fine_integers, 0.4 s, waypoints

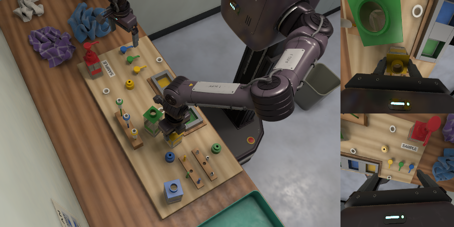R 476 -240 250, -1 0 -100, 33 -94 0, 110. L 481 156 103, -1 0 -100, -99 -14 1, 55. Base. Camera 770 558 1168, -26 -40 -88, -86 50 3
47617,-23950,25008,-30953,-5281,81,11000,48098,15589,10335,23691,-20556,-62,5452,0,0,0

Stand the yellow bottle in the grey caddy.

47607,-23954,25017,-30960,-5280,77,11000,45235,14086,14130,23555,-20689,127,5000,-5,7,-4
